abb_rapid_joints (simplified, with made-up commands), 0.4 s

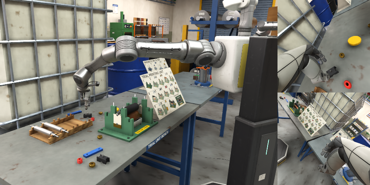R joints 82 123 -74 127 135 -58 -40, 407 -447 351, 0 0 -100, 57 82 0, 34, tips 14 26 134, 25 76 136, 7 76 136, -11 76 131. L joints 41 91 -69 68 141 -37 -55, 530 729 77, 0 0 -100, -96 27 0, 42, tips 14 -22 134, 26 -80 135, 7 -80 135, -11 -43 71. Torso joints 719. Base. Camera -851 1033 539, 87 -41 -26, -42 -91 2
T_ROB_R: MoveAbsJ [81.9,123.4,-73.9,127.1,135.3,-58.5,-39.7], v10, fine, tool0;
T_ROB_R: g_MoveTo 34.0;
T_ROB_R: Set_thumb [14.5,25.7,134.0];
T_ROB_R: Set_index [24.9,75.6,135.6];
T_ROB_R: Set_middle [6.6,76.1,135.6];
T_ROB_R: Set_ring [-11.5,76.4,131.3];
T_ROB_L: MoveAbsJ [40.9,91.4,-69.4,68.1,140.9,-36.6,-55.2], v10, fine, tool0;
T_ROB_L: g_MoveTo 41.9;
T_ROB_L: Set_thumb [13.8,-21.7,134.1];
T_ROB_L: Set_index [25.7,-79.8,135.3];
T_ROB_L: Set_middle [6.6,-79.9,135.1];
T_ROB_L: Set_ring [-10.6,-43.1,71.4];
Set_torso [719.2];
Set_base [0.0,0.0,0.0];

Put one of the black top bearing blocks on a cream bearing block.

T_ROB_R: g_MoveTo 33.9;
T_ROB_R: Set_thumb [14.8,25.8,134.0];
T_ROB_R: Set_middle [6.6,75.6,135.6];
T_ROB_L: MoveAbsJ [39.0,89.5,-68.5,66.5,141.6,-35.7,-56.9], v50, fine, tool0;
T_ROB_L: g_MoveTo 41.3;
T_ROB_L: Set_thumb [13.5,-21.9,134.1];
T_ROB_L: Set_index [25.6,-79.3,135.2];
T_ROB_L: Set_middle [6.6,-79.3,135.6];
T_ROB_L: Set_ring [-10.6,-43.2,71.7];
Set_base [0.0,-0.1,0.0];
